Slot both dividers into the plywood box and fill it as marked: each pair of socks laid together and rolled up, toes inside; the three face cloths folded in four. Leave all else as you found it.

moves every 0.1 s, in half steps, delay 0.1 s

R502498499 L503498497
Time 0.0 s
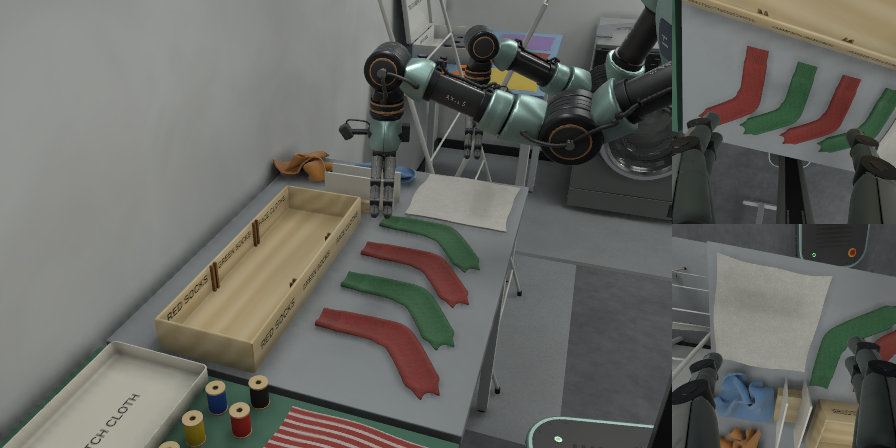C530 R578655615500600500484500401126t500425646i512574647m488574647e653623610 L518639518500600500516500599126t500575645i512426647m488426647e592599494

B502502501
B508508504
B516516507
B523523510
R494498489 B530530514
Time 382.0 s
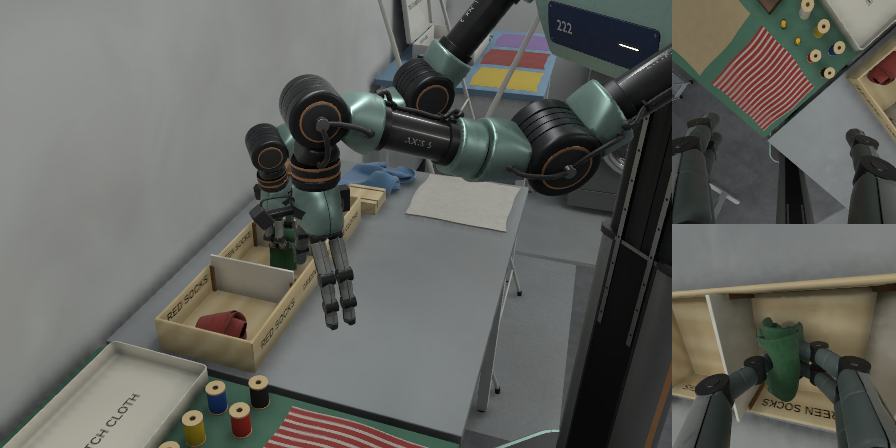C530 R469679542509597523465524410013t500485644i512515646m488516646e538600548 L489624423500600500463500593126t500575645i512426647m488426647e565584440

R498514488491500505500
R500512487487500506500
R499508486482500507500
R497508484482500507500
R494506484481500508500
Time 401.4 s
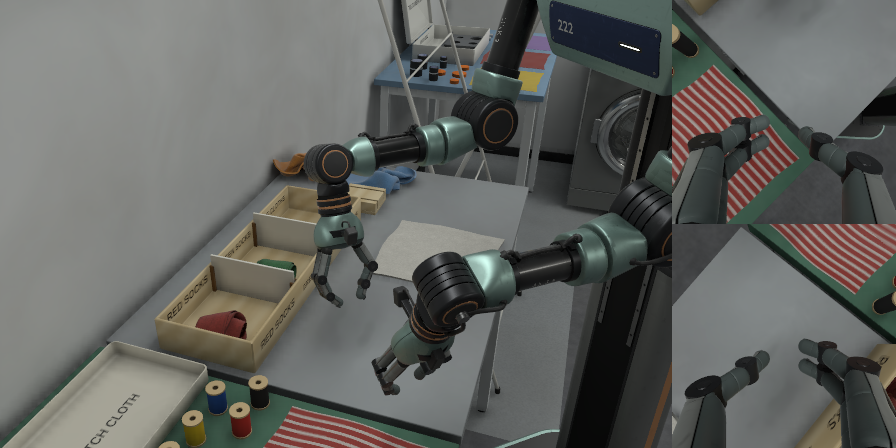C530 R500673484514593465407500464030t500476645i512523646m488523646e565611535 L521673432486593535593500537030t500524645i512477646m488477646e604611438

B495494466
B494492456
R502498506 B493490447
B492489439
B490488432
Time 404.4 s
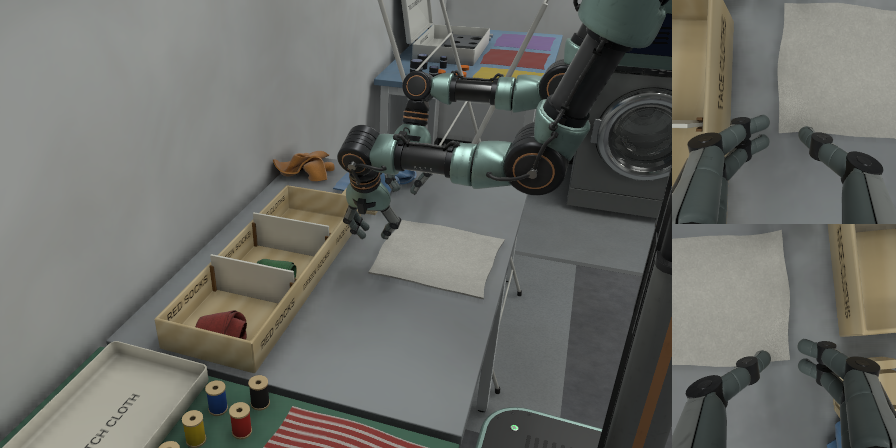C530 R537677595486593467408500540026t500478645i512522646m488522646e619611586 L516677545514593533592500461030t500524645i512477646m488477646e579611491

R501554494509500495500t500500501i500500501m500501500 L506552508491500505500t500498500i500502500m500502500
R502550496507500496500t500503500i500498500m500498500 L506548508493500504500t500500501i500500501m500500501
R500542497507500499500t500499501i500501501m500501501 L505544503494500502500t500498500i500501500m500501500
R500538497506500498500t500498500m500500501 L503538500495500504500t500501500i500500501m500500501
R502534499504500499500 L502532499t500501500i500500501m500500501
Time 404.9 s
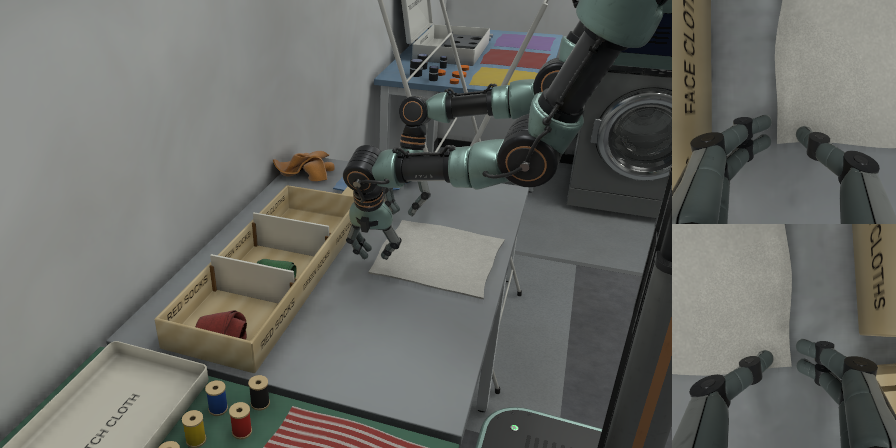C530 R537691594489596474408500540024t500480645i512521646m488521646e615610585 L516691546511596526592500461025t500521645i512479647m488479647e577610495

R502528499503500500500 L502528499497500503500i500499500m500499500
R503522500503500500500 L502522499i500500499m500500499
R503514500 L503514500
R503506497 L502506499
R504502499 L503502497
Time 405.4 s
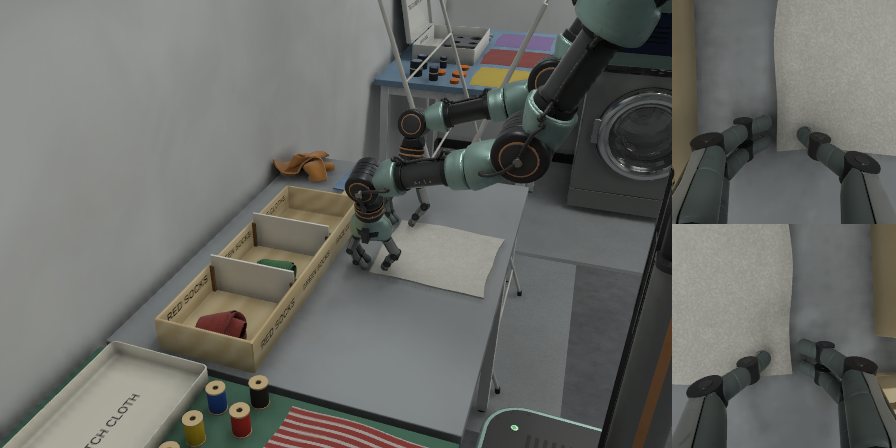C530 R537697594489597476408499540026t500478645i512521647m488521646e612608586 L516697547510596524592500461026t500522645i512479646m488479646e574608497

Lm500500501
Ri500499500 Li500499500m500499501
Rt500503499i500497499m500498499 Lt500497499i500502500m500501500
R504502499t500505498i500495498m500496499 Lt500494498i500504499m500503499
R506502498t500507498i500494498m500495499 L506502498t500492498i500506499m500505499
R507500496t500503500i500497500m500497500 L507500496t500496499i500503499m500503499
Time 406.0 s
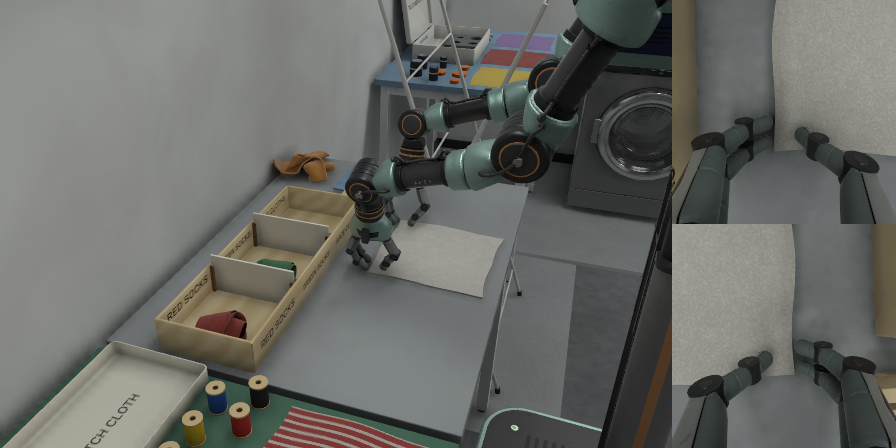C530 R537697595489597476408499540019t500482643i512517645m488518645e613609586 L516698546510597524592501461019t500517644i512482646m488481645e574609497

R509500495t500504499i500497499m500496499 L509500495t500495499i500504499m500505499
R509500495t500504499i500497499m500496499 L509500495t500495499i500504499
R507500496t500504499i500496499m500496499 L507500496m500504500
R506498498m500497500 L506498498t500497499i500503500m500503500
R506498498t500502500m500497500 L506498498t500498500i500503500m500503500
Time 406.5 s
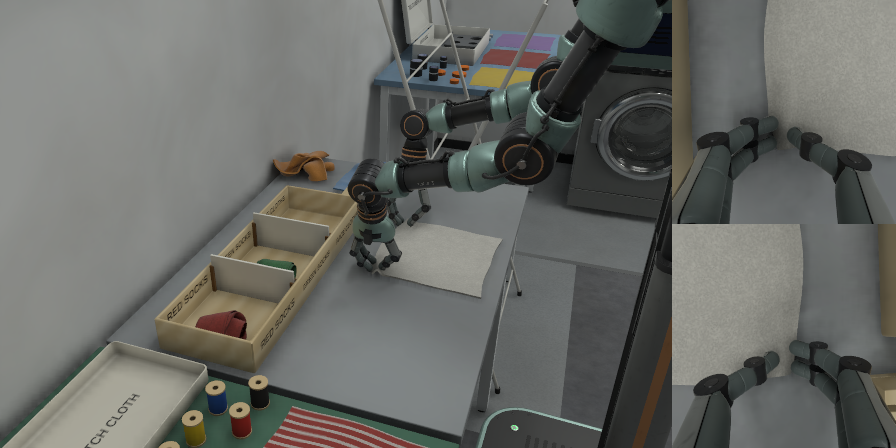C530 R538698594489597476408500540009t500487642i512513644m488514644e614609585 L518698546510597524592500461008t500512643i512487645m488486645e576609496

R506498498t500501501i500499501m500498501 L506498498t500498500m500503500
R506498498t500499501i500500501m500499501 L506498498t500498500i500502500m500503500
R506498498t500500501i500499501 L507498496t500497500i500502500m500503500
R507500496t500502500i500498500m500497500 Lt500500501i500501500m500502500
Ri500497499m500497499 L506500498t500502502i500499501m500500501
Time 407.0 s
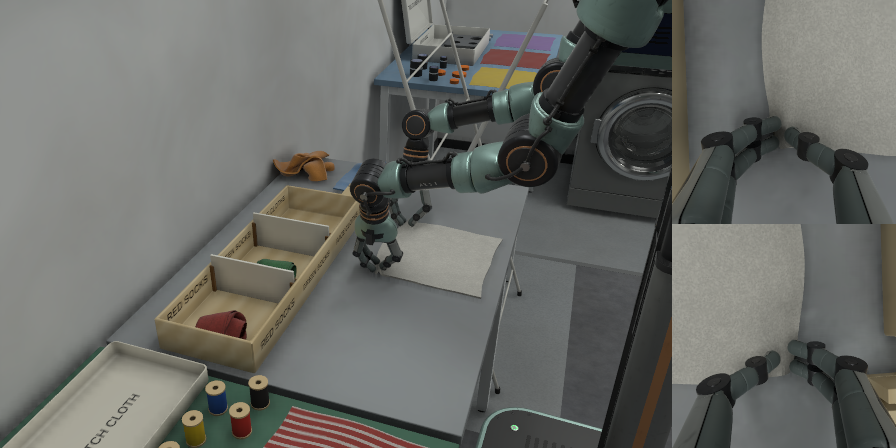C530 R539697593489597476408500540007t500488643i512511645m488513645e615610584 L519697545510597524592500461003t500509643i512489645m488488645e577610496

R504500499t500503499i500497499m500496499 Lt500501501i500500501m500501500
Rt500504499i500496499m500496499 Li500501500m500502500
Rm500496499 Lt500498499i500502499m500503499
Rm500496499 Lt500497499i500503499m500504499
Lt500496499i500503499m500504499
R504500499t500503499m500496499 Lt500496499m500505499
Li500503500m500505499
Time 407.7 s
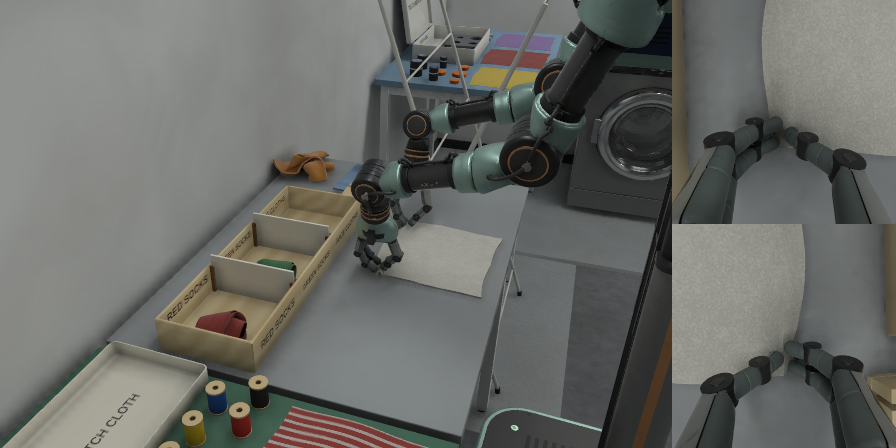C530 R539697593489597476408500540001t500491643i512508645m488510645e615610584 L519697545510597524592500461002t500508643i512491645m488488645e578610496

Ri500498499 Lt500497499m500506499
Rm500496499
L503500497t500497499i500502499
Li500502499m500506498
hold
R502500499
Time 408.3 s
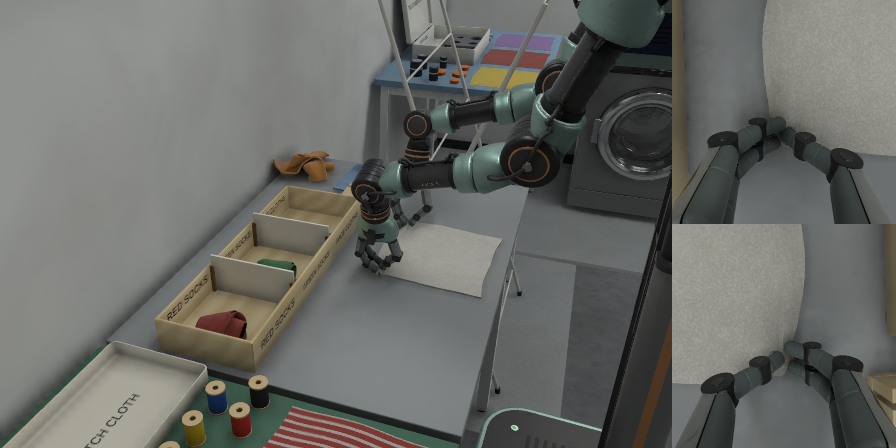C530 R540697593489597476408500540000t500491643i512508644m488510645e616610584 L519697545510596524592500461000t500506643i512494644m488490646e578610495

Lt500497499
R502498499 L502498499
R502494499 L502496499
R503490500i500497500 L504490499502500499500i500502500
R503486500498500501500t500500501i500499501m500498500 L504486499t500499500i500500501m500504499
R504480499497500503500t500498501i500501501m500500501 L503482497503500500500t500502501i500498501m500502500
R507478496497500503500t500499501m500499500 L506478495506500501500t500501501
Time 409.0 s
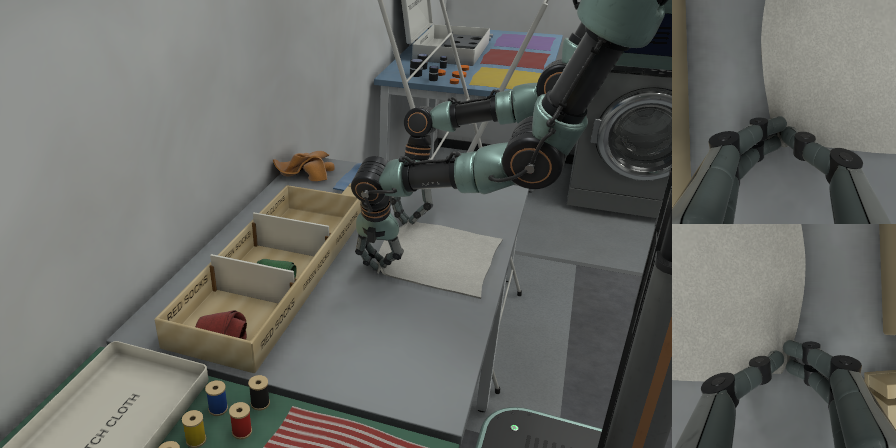C530 R540695593489596475408500540000t500491643i512507645m488509646e617610584 L520695545511596525592500461000t500506643i512494645m488490646e579610495

R507478496495500504500i500500501 L508476494506500501500i500499500
R507476496495500507500t500501500i500499500 L509478495506500501500m500502499
R509478498497500505500 L507480496506500501500t500499500m500502499
R507484496498500504500m500499500 L506482498506500501500
R506490498 L504490499
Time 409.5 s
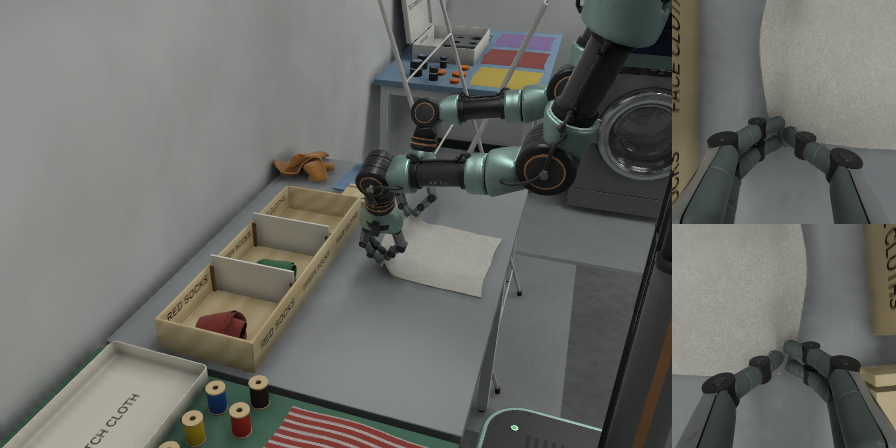C530 R542690593485595472408497540000t500491644i512508646m488509646e622612582 L521690544510595530592503461000t500507644i512493645m488491646e584612492

R503494497498500501500 L502496499i500501500
L502498499
hold
Rt500501500 Lm500502499
hold
R503498500 L503496497501500502500
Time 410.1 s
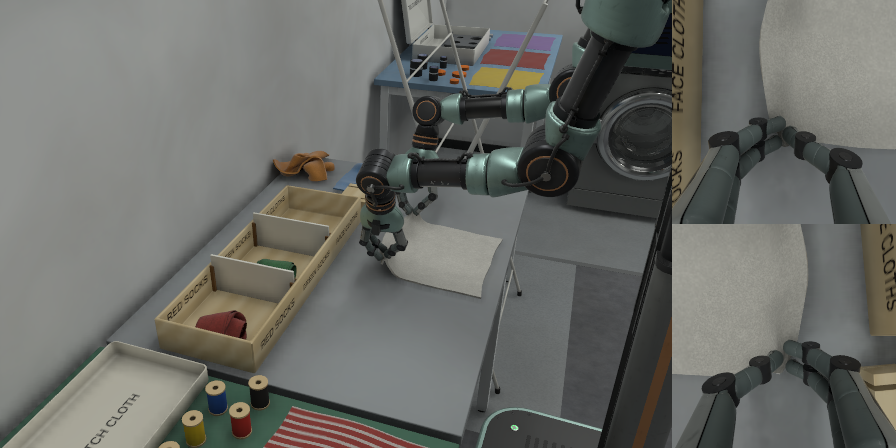C530 R542689592484595471408497540000t500491644i512507646m488509646e623612582 L521689544510595531592503461000t500507644i512494645m488491646e584612492

R509492498500500503500i500499500m500498500 L507490496504498502500
R515482496498502507500 L515484493505498503500
R524472491496502511500t500501500 L524474488509500505500
R533466486496502514500 L533466486512500505500
R538466484496502514500t500502499i500499500m500498499 L536464483512498505500
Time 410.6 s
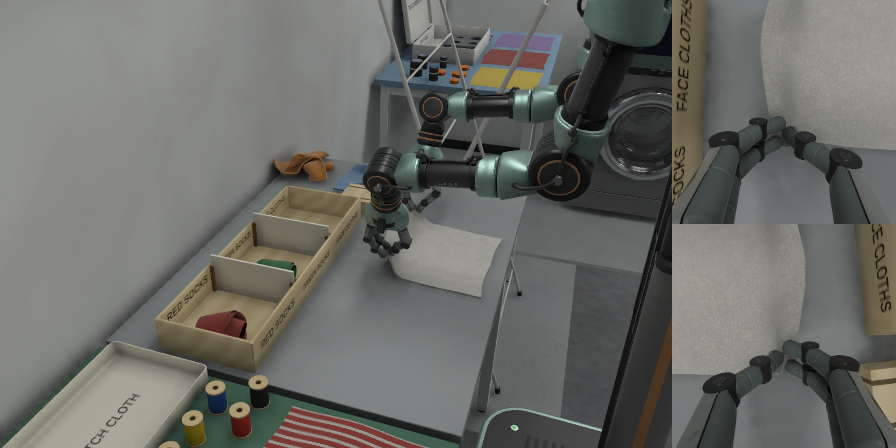C530 R545685591478593470409492541000t500491644i512507646m488508646e633614579 L525685542507593536592508462000t500507644i512494645m488491646e593614487

R537470485497502513500t500503499i500498500m500497499 L536468483512498505500
R537476485496500511500t500502500i500499500m500498499 L536476483511498507500
R537480485496500511500 L538480484511498507500
R540482485498502510500 L540484482509498505500
R544484481498502510500t500502499i500499500m500497499 L543486480509500505500
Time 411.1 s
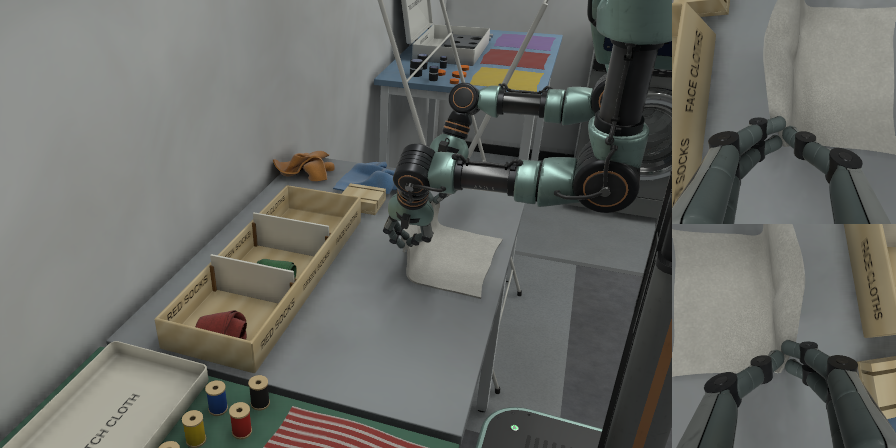C530 R555678587468589468411483542000t500492645i512506646m488508646e648615574 L535678538501589546592517465000t500507644i512494645m488491646e608614480

R546488480500502510500 L546488480508500506500
R546494480502502512500 L546492480506498508500
R546500480502502512500 L546500480505496509500
R546506480503502510500 L544506481505498509500
R546514480503502510500 L546512480506498511500
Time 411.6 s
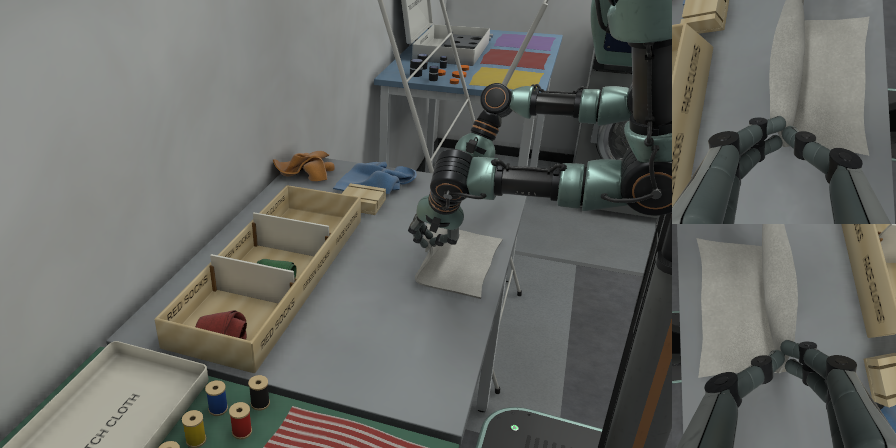C530 R567676582458586469414474544000t500492644i512505646m488508646e664611567 L546676533494586551591526468000t500507644i512494645m488491646e624611473

R545518479505504512500 L546518480505496512500
R543520480505504512500 L544520481505496512500
R542522481505502512500 L541522484506498511500
R541526484506502511500 L542526481506498511500
R540528482503502510500 L540528482505498512500
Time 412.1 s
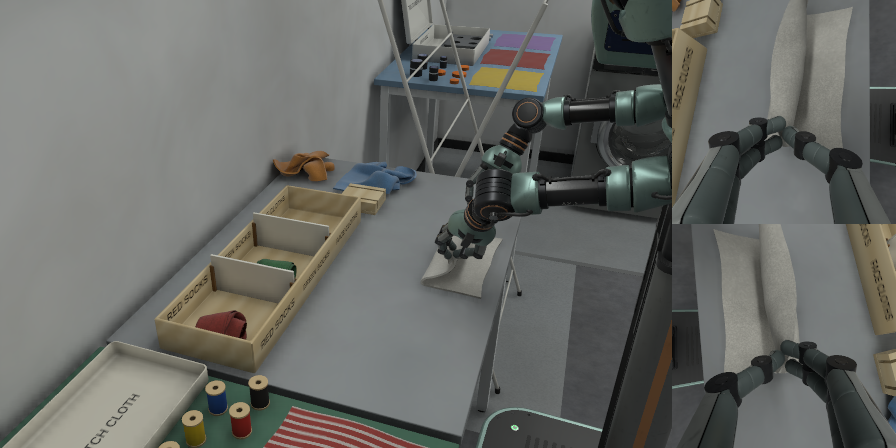C530 R578681577449582474418463545000t500492644i512505646m488508646e677605561 L558681528484582555589536472000t500507644i512494645m488491646e637604468

R537530482503502510500 L538530484503498510500
R537530485505504509500 L537532485505496509500
R528524487504504507500 L529526489504498507500
R519518492 L519518492
R510510497500500503500 L509510495501500502500
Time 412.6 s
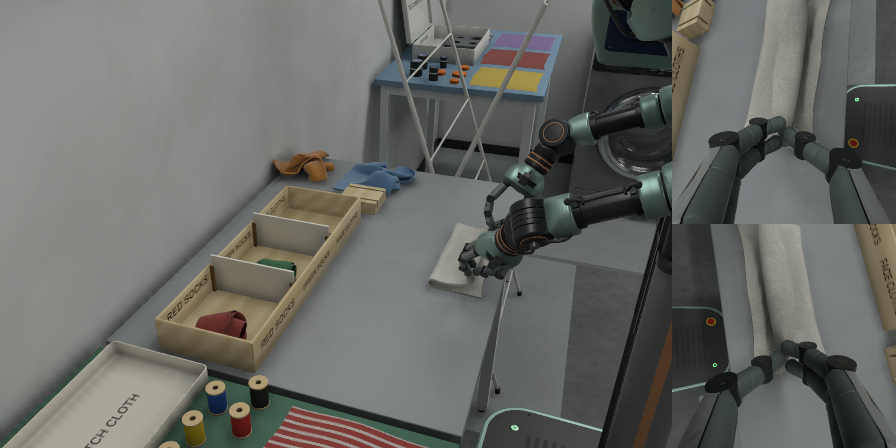C530 R587688573442578478423456545000t500492644i512505646m488508646e682601558 L567688525476578558586545475000t500507644i512494645m488491646e643601465

hold
hold
hold
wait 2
R497500500 L498498501
L497498503
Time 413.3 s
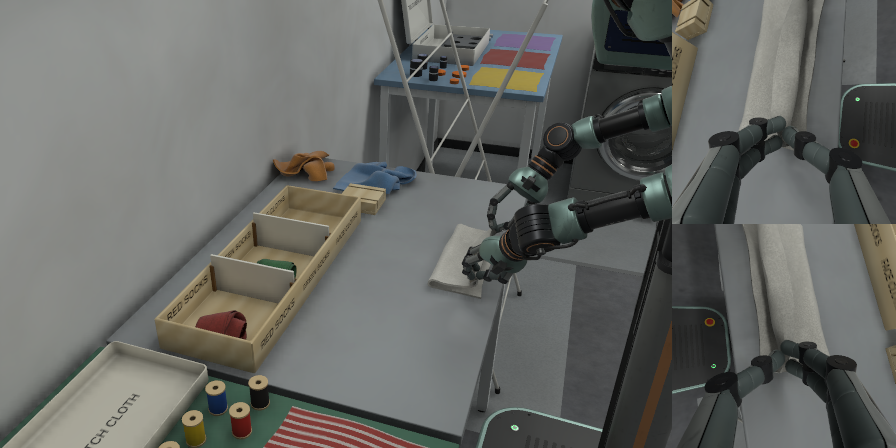C530 R588690573441578478423455545000t500492644i512505646m488508646e683601559 L568690524476578558586545475000t500507644i512494645m488491646e643600465

hold
hold
L500500500
hold
R499502498501500502500 L501502502501498502500
R500506497502500506500 L503506500505498506500
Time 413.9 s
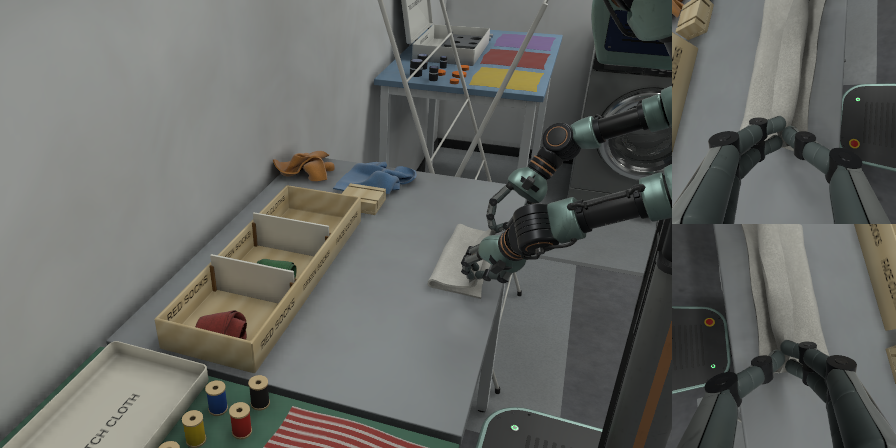C530 R588690573441578478423454545000t500492644i512505646m488508646e683601559 L567690524476578558586545475000t500507644i512494645m488491646e643601465

R503508495502502512500 L507510499508498509500
R506510495503504516500 L507512499507498512500
R506514498504504515500 L507514499507498512500
R504514499505502512500 L504512499506496511500
R502512499503502510500 L503512500505496509500
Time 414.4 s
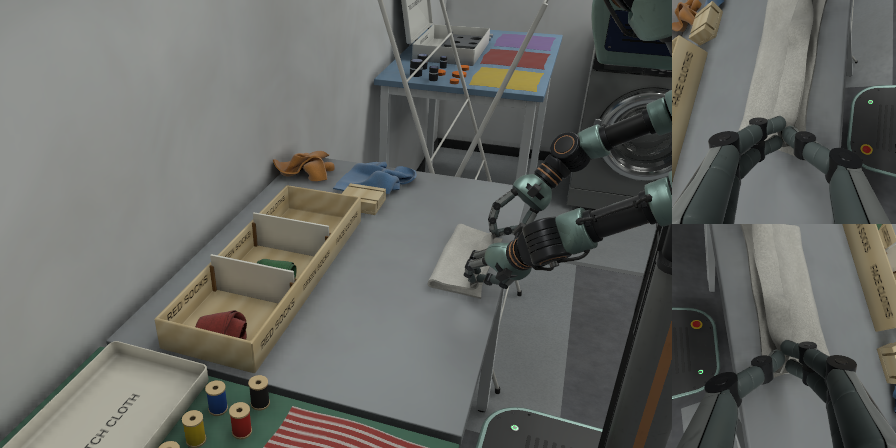C530 R589693572432571481430445545000t500492644i512505646m488508646e684600559 L569693524467571562581555480000t500507644i512494645m488491646e643600464

R499510498504502507500 L503510500504498507500
R500506500501502504500 L500506500502500506500
R500502500
L500500500
hold
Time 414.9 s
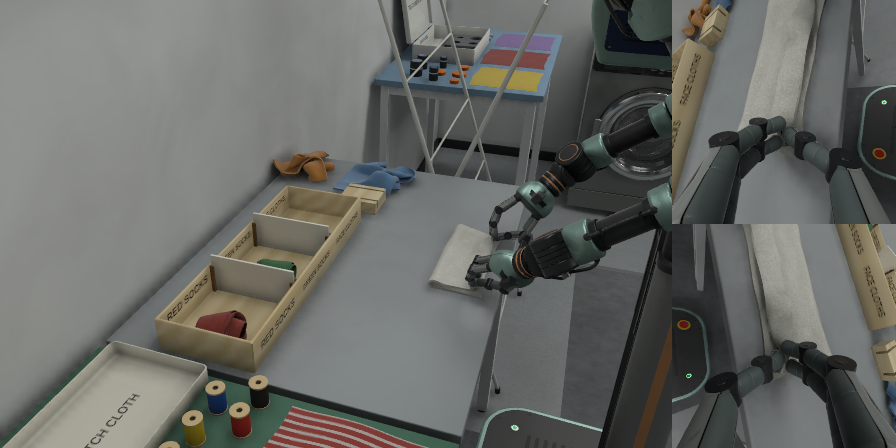C530 R589695571429568483433441546000t500492644i512505646m488508646e684600559 L569695524463568563579559483000t500507644i512494645m488491646e643600464

hold
Rt500501500 L500498500499500498500m500502500
R502498499500500497500t500498501i500504501m500500499 Lt500503500i500497500m500499500
R502498499499498496500t500495501i500507501m500503500 L502498499499500496500t500506501i500495501m500497500
R503498497498498494500t500494501i500507501m500504500 L503500497498502494500t500507501i500493501m500495500
R503498500498498494500t500493501i500507501m500506501 L504498499496502493500t500507501i500493501m500494501
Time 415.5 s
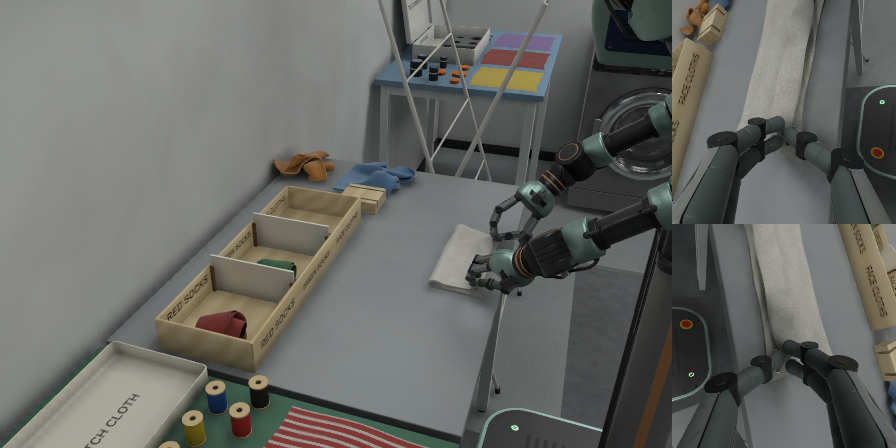C530 R589695571430569482432443545003t500489645i512509646m488510646e684600559 L569694524465569563580557482003t500511645i512491646m488490646e643600464

R504496499496498493500t500496500i500505500 L504496499496502493500
R504492499497498490500t500496500i500504500m500504500 L503492497494502492500t500503500i500496500m500497500
R506488501500498487500t500497500i500504500m500503500 L501488494492502491500t500503500i500497500m500497500
R505480503500498487500 L499480493491502489500t500502500
R506476508499498486500t500498500i500503500m500503500 L500476490488502489500t500503500i500498500m500497500
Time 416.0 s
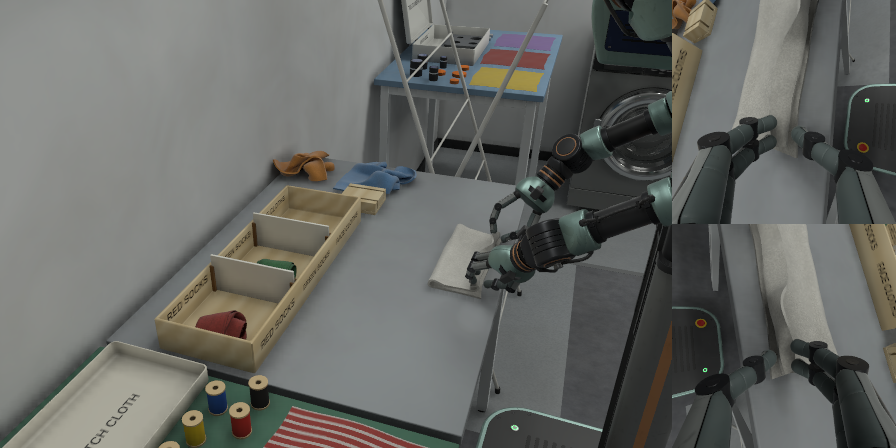C530 R591693571436574480427449545015t500483646i512515647m488515647e684600558 L570693523470574560583551478016t500517645i512484646m488485646e644599464

R506472513499498483500 L495472488488502489500
R504468517499498483500t500498500i500502500m500503500 L491468486490502488500t500502500i500498500m500498500
R503464519497498484500t500498500 L487464485490502488500i500498500m500498500
R501464520499498486500t500498500i500502500m500502500 L487464485491502489500t500502500i500498500m500498500
R501470517500498490500 L490472488492502491500t500501500
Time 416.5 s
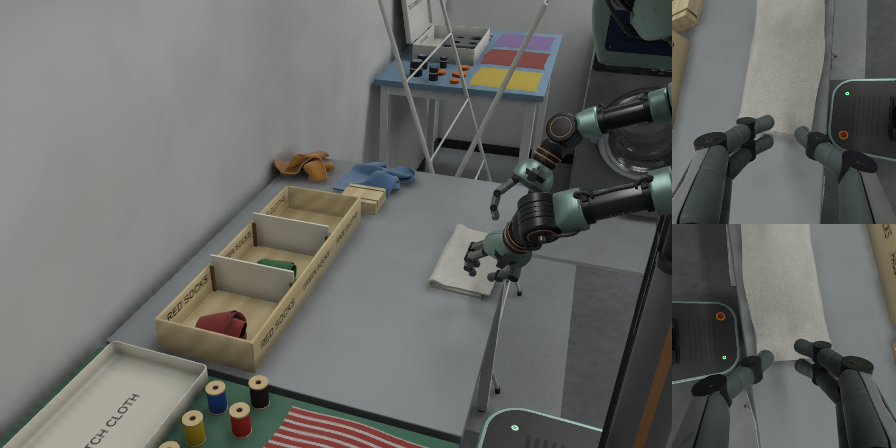C530 R593684575449583478419462544022t500480646i512519647m488519647e686599559 L569684519481583552588538471022t500520645i512481646m488481647e645599463

R502478512499498493500 L492478491495502494500
R499490506 L496488495
hold
R500500500499500498500
hold
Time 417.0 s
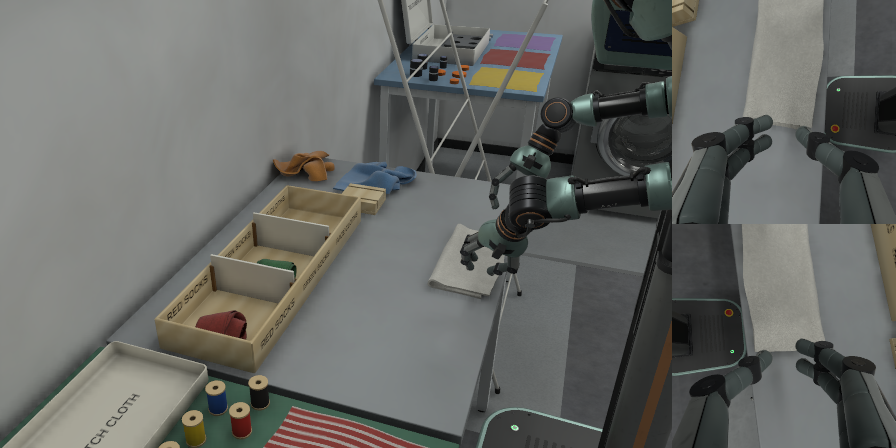C530 R593681577453585477417466544024t500479646i512520647m488520647e687600561 L568681517485585550589534469024t500521645i512480646m488480647e644599462

hold
R495508494499500506500t500499500m500501500 L501508507505500503500t500501500i500499500m500499500
R490518485497500513500t500498500i500502500m500502500 L503518516511498507500t500502500i500498500m500498500
R486528477497502518500t500498500 L506528523517498512500i500498500
R487534475497502521500t500498500i500502500m500502500 L507534528520498515500t500502500i500497500m500498500
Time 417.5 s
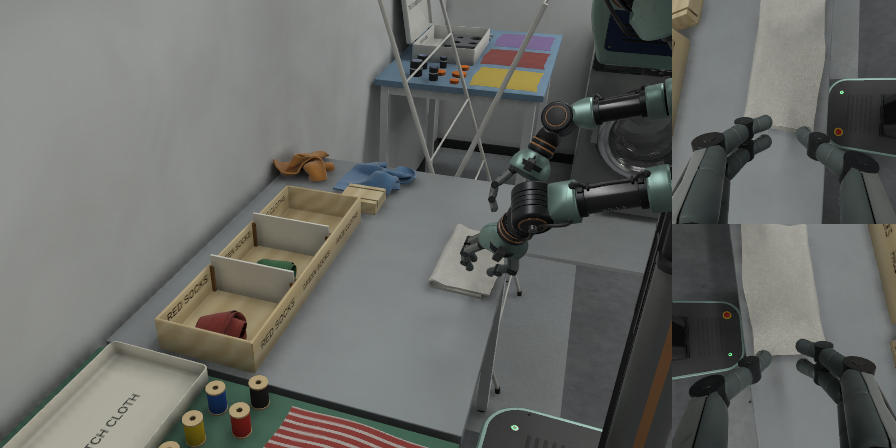C530 R592683576450583476418464544025t500478646i512521647m488521647e686600561 L568683519482583553588537471025t500522645i512480646m488479647e644599462

R488536479497502518500 L506534523517498514500i500498500
R490534482496502514500t500499500 L505532519513498510500
R494526492498500507500 L502526509507498505500
R499520498 L500522503
R500516500 L500518500
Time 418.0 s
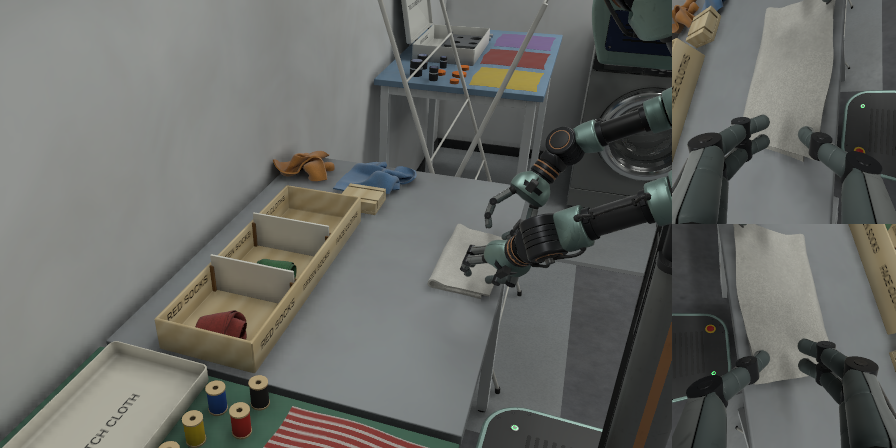C530 R589691571439575474424454546029t500476646i512522647m488523647e683601560 L569691525473573563584549479029t500524645i512477646m488477647e643600463

R500514500 L500514500
R500510500 L500510500
R500508500 L500506500
R498504501 L500504500
R496500501t500499500 L496502501t500501500
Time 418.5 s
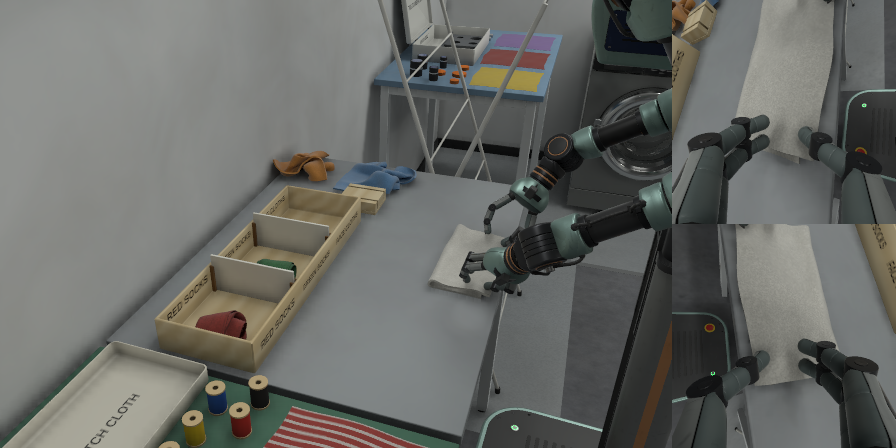C530 R589695571439575474424454546029t500477645i512522647m488523647e682602561 L569695525473573563584549479029t500523645i512477646m488477647e641602464

R494500502 L494498502
R493500504 L493498504
R491500505 L491498505
R490498503 L491498505
L493498504
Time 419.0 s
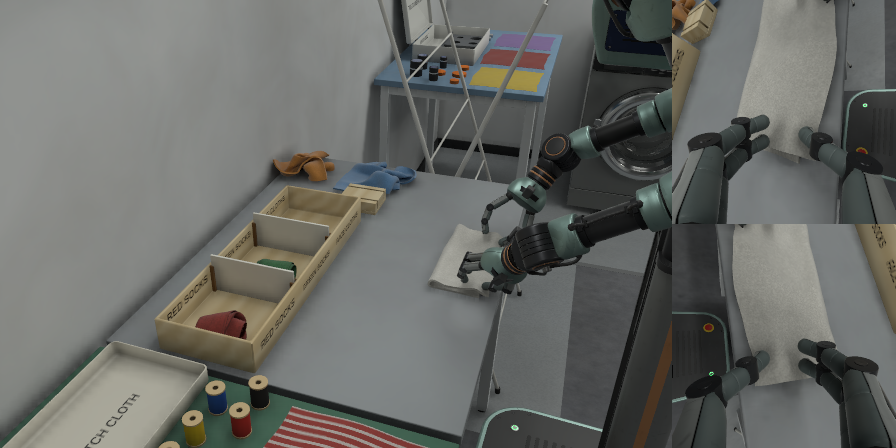C530 R587695571439575474424454546029t500476645i512522647m488523647e681603562 L568695525473573563584549479030t500524645i512477646m488477647e640602464

R496498501t500498501 L494500502
R496500501 L497500500
hold
hold
hold
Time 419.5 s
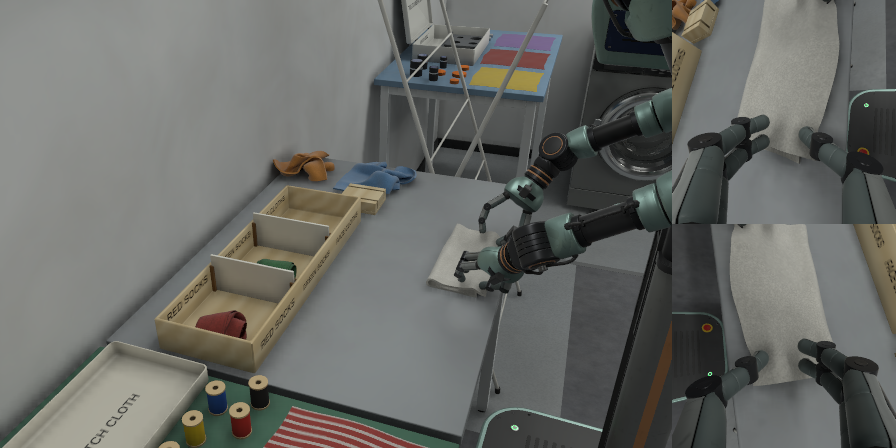C530 R586695572439575474424454546030t500475646i512522647m488523647e680604562 L567695526473573563584549479030t500524645i512477646m488477647e639603464

R500494500t500499500i500501500m500501500 L498492501m500499500
R500488500499500498500t500498500i500502500m500502500 L498486501499500498500t500502500i500499500m500498500
R497482500499500496500 L498482501499502496500
R493480501498498494500i500502500m500502500 L497482503498502494500t500502500i500498500m500498500
R481484503495496491500 L488486507497504490500
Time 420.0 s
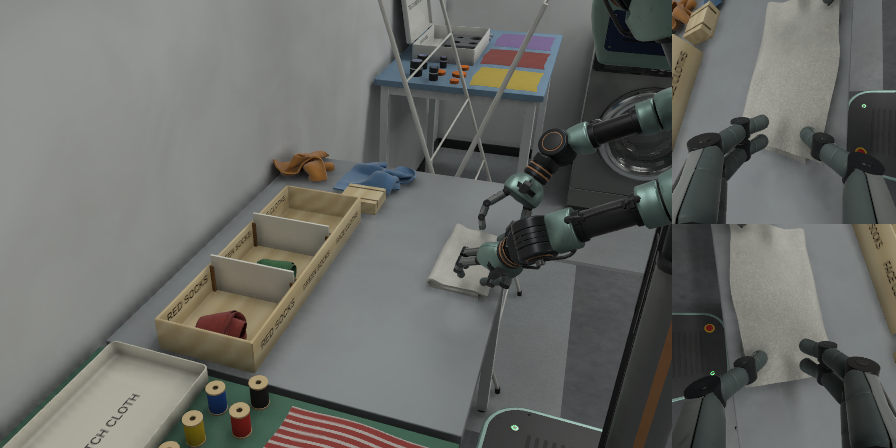C530 R586692572441576473423456546033t500474646i512524647m488524647e681603561 L567692526475574563585547478033t500526645i512476647m488476647e640602464

R467488504493494485500t500498500i500503500m500502500 L482490515496504485500t500502500i500498500m500498500
R447490505488492476500 L471492524493506482500i500498500
R431492505484490472500t500498500i500503500m500503500 L460492533491508476500t500502500i500498500m500498500
R424494506483490470500 L454494538490508472500i500498500
R429494505483490470500t500498500 L455496540491508471500t500501500i500498500m500498500
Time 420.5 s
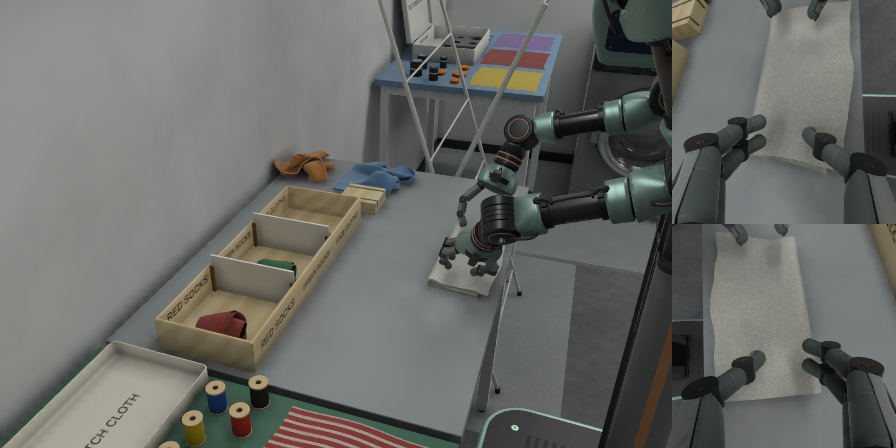C530 R572689572461583460412479544039t500472646i512528647m488528647e662611567 L559689533494581558591528470038t500528645i512473647m488473647e628609471

R444494505485492473500 L457496539491510471500t500501500
R463496502489494481500 L463494533491510474500t500501500
R480504501493494485500 L472494526492508478500
R496512501495496491500 L483498517493506482500
R503522500498498494500 L494504508497504487500
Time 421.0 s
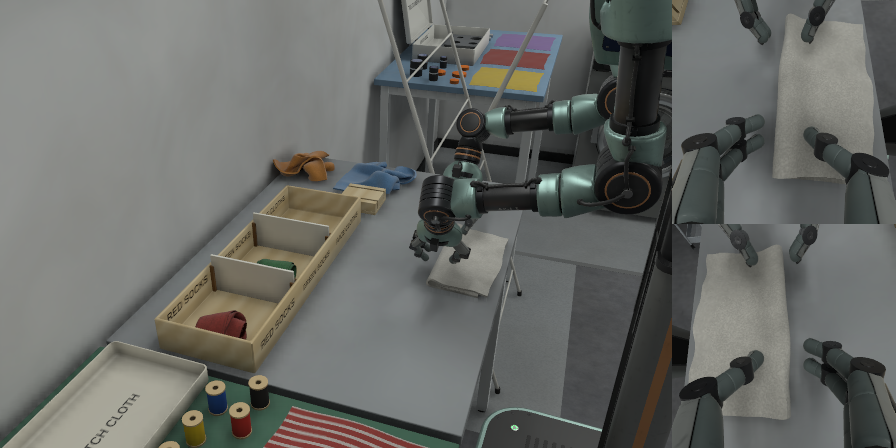C530 R562690573478584451408499540041t500470646i512528647m488528647e646615573 L550689541516584552592506462041t500529645i512472647m488472647e611614479

R503528500498498494500 L497512503498502491500
R500524500 L500522500496502493500
R502518499499500498500t500501500i500499500m500499500 L500526500498502494500
L502524499497502497500
L502518499499500498500
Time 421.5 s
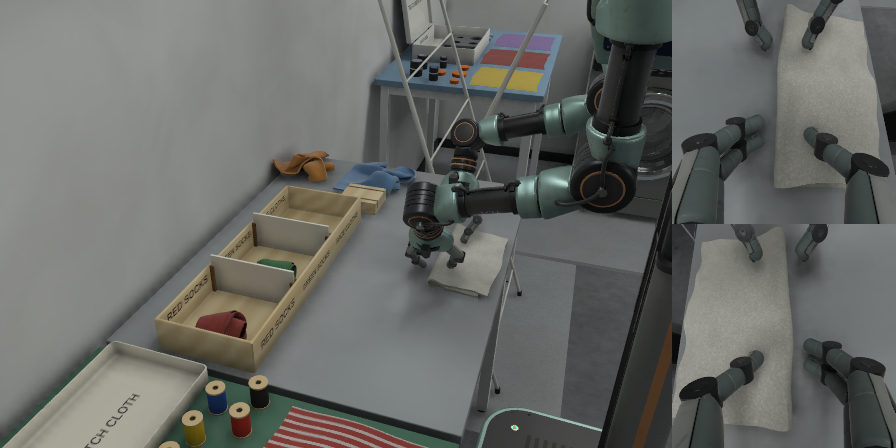C530 R562696573481584449408503539041t500470646i512528647m488528647e641615576 L549694542524584549592498460041t500529645i512472647m488472647e603615481

R502500499 L502508499
L500502497500500500500
hold
Rt500502499i500498499m500499499 Lt500499500i500501500m500501500
Rt500505499i500496499m500496499
Rt500507498i500494499m500495499 Lt500497500i500503500m500503500
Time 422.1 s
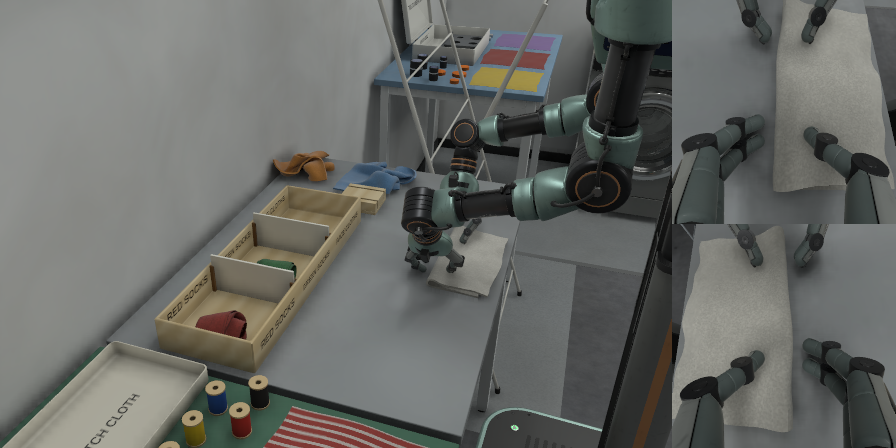C530 R562696573481584449408503539038t500472646i512527647m488527646e641615576 L549696541524584549592497460040t500529645i512472647m488472647e601615482

R500498500t500508498i500494499m500494499 L501498502t500497499m500503499
Rt500508498i500494499m500494499 Lt500493499i500505499m500506499
Rt500506499i500495499m500495499 Lt500491498i500507498m500507498
Rt500499502i500499501m500500501 Lt500495499i500504499m500504499
R500498500t500497502i500501501 Lt500502501i500499501m500499501
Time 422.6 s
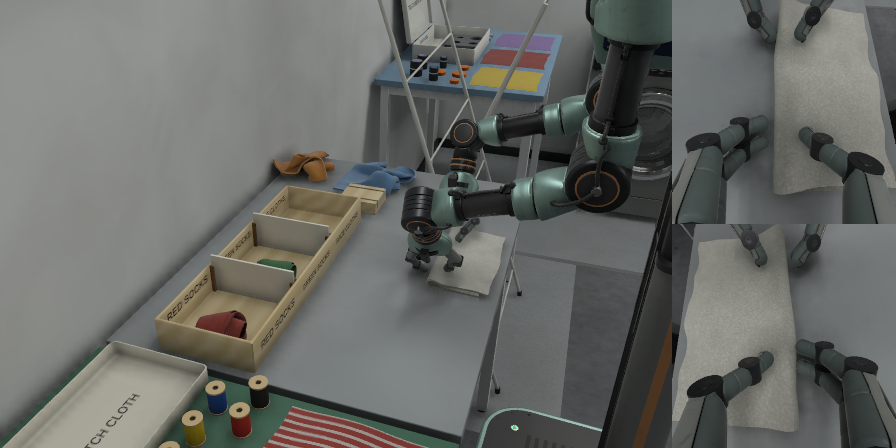C530 R562696573481584449408503539020t500482643i512519645m488519645e641615577 L549696542524584549592497460025t500521644i512479645m488479645e601615482

Rt500501500i500498500m500499500 L500498500t500500501i500501501m500500501
R500498500t500507498i500494499m500494499 Lt500502501i500499501m500499501
Lt500498500i500502500m500501500
Rt500498501i500501501m500501501 Lt500501500i500499500m500500501
R502498499t500500501i500499500m500500501
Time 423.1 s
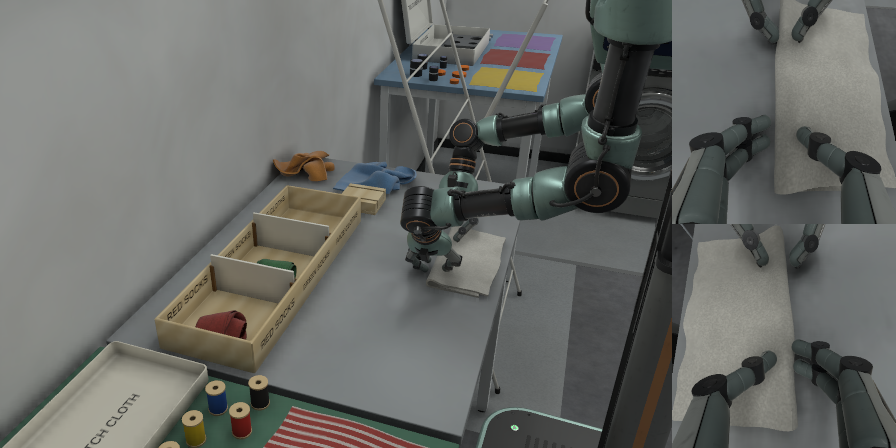C530 R562696573481584449408503539014t500485643i512515646m488516645e641615577 L549696542524584549592497460027t500522645i512478646m488478646e600615482

Rt500502500i500498500m500498500 Li500499500
Rt500504499i500496499 Lt500497500i500504500m500504499
Rt500506498i500495498m500495498 Lt500498500i500502500m500503499
R500498500t500505499i500495499m500496499 L499500498i500502500
Rt500504499m500496499 Lt500499500i500501500m500502500
Rt500503500 L500498500t500496499i500504499m500504499
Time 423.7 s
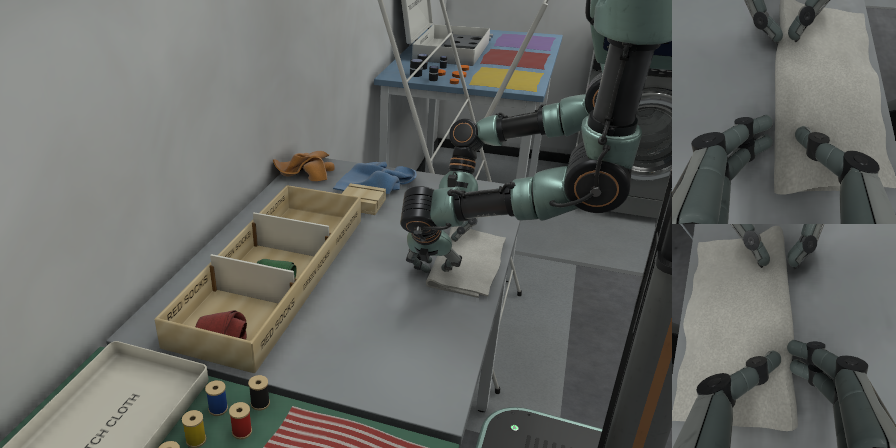C530 R562696573481584449408503539004t500490643i512510645m488512645e641615577 L549696542524584549592497460023t500520645i512480646m488481646e600615482

Ri500498500m500498500 Lt500499500i500501500m500501500
Rm500498500 Lt500497499i500503499m500502499
Rt500502500i500498500m500497500 Lt500500501i500500501m500500501
R500498500t500503499i500497499 Lt500499500i500501500m500501500
Rm500497499 L500498500t500496499i500504499m500504499
Rt500503499i500498500m500497499 Lt500501500i500501500m500499500
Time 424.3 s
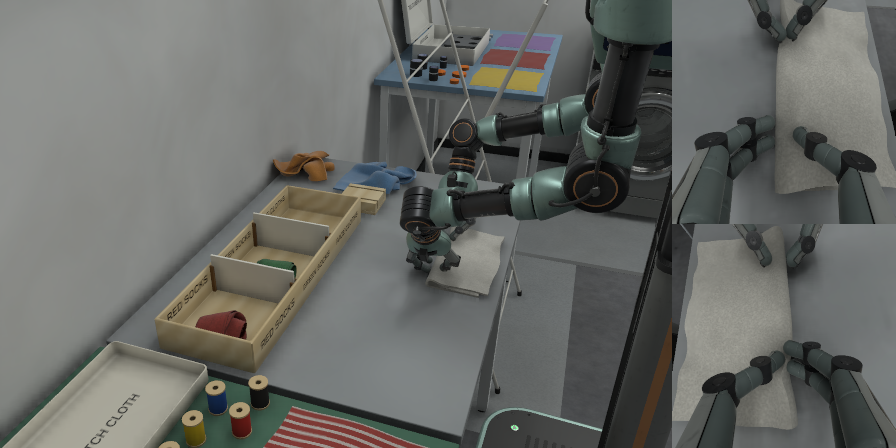C530 R562696573481584449408503539000t500492643i512507645m488510645e640615577 L549696542524584549592497460018t500518645i512483646m488483646e600615482

Rt500502500 Lt500498500i500502500m500501500
Rt500501500i500500501m500498500 Lt500500501i500501501m500501501
Lt500499500i500501500m500501500
Rt500499501i500501501m500499500 Lt500499501m500501501
Ri500502501 Lt500498500i500502500m500501500
Ri500501500 Li500502500m500502500
Rt500504499i500497499m500496499 Li500501500
Rt500505498m500495499 Lt500495499i500503499m500504499
Ri500496499 Lt500492497i500505498m500506498
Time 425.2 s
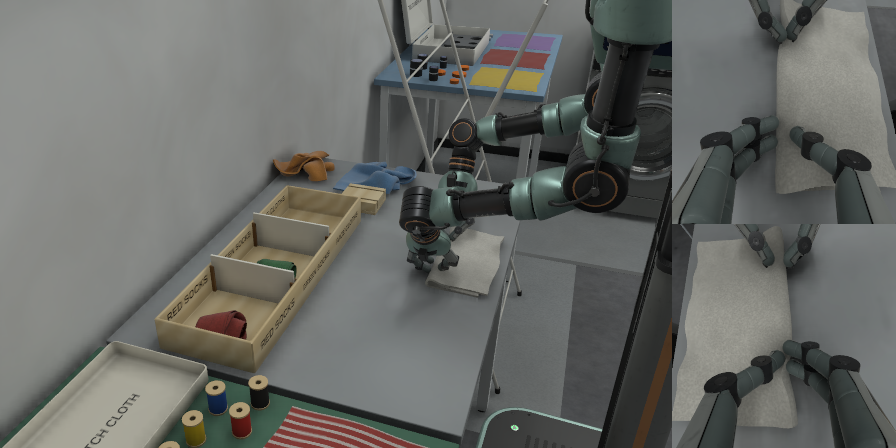C530 R561696573481584449408503539000t500493644i512506645m488509645e640615577 L548696542524584549592497460011t500515645i512487646m488486646e600615482

Rt500505498m500495498 Li500506498m500506498
Rm500495498 L500498500t500495498
Ri500498499 Lm500504499
Lt500497499i500502500
hold
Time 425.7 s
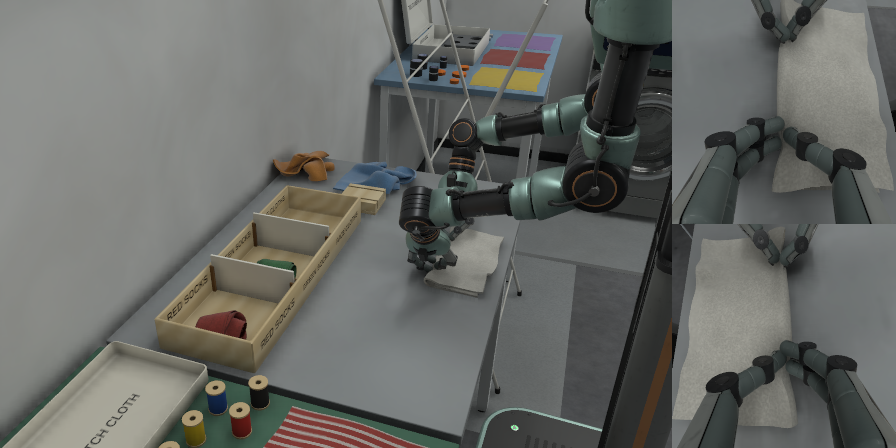C530 R561696573481584449408503539000t500494644i512504645m488509646e640615577 L548696542525584549592497460000t500508643i512493644m488491645e600615482

Li500502500
Lt500497499m500504499
hold
hold
Lt500496499i500501500
hold
Li500502500m500505499
Lm500505498
Li500502499m500506498
Lt500496498i500502499
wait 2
L502498499
R498496501 L500496500
R494494502500498497500 L498492501
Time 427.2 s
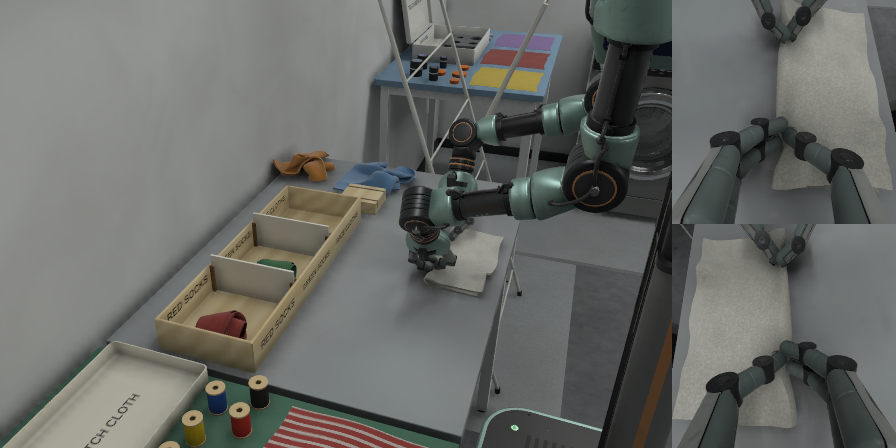C530 R561696573481584449408503539000t500494644i512504645m488509646e640615577 L548696542524584549592497460000t500507643i512496644m488492646e600615482

R490490503 L496490501
R488488505499500498500 L494490502499500498500
R490490503 L494490502
R491492505 L497490503
R494492502 L498492501
